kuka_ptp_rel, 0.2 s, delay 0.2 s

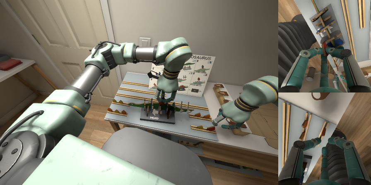R joints 103 55 -110 116 -116 97 28, 430 -290 125, -3 -2 -100, -100 -4 3, 24, tips 0 -20 146, 17 10 147, -17 10 146. L joints 92 16 -80 108 -125 123 64, 414 14 204, -5 -1 -100, 97 25 -5, 1, tips 0 11 145, 5 -5 143, -5 -5 143. Torso joints 353. Base. Camera 100 26 586, 62 23 -75, 35 -94 0

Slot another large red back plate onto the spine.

R: PTP_REL {A1 -2.16, A2 -0.26, A3 -0.19, A4 -0.53, A5 -1.18, A6 -1.73, A7 0.93}
L: PTP_REL {A1 0.01, A2 -0.01, A3 0.02, A4 0.07, A5 -0.01, A6 0.02, A7 0.07}
L: GRIP(22.0)
